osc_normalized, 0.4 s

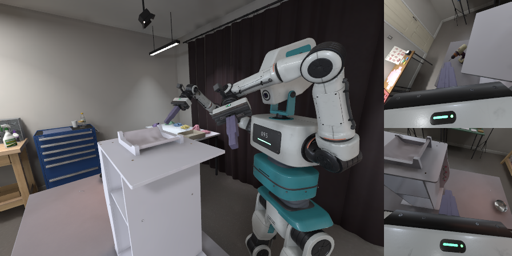R 582 -253 548, 64 39 -66, 51 -86 0, 0. L 398 215 549, 28 78 -56, 76 -53 -36, 0. Base. Camera 596 642 703, -17 -96 -22, -98 18 -3

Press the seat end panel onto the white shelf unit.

[0.532, 0.297, 0.029, 0.046, 0.031, 0.022, 1.00, 0.395, 0.207, -0.003, -0.246, -0.140, -0.345, 1.00, 0.000, 0.000, 0.000]
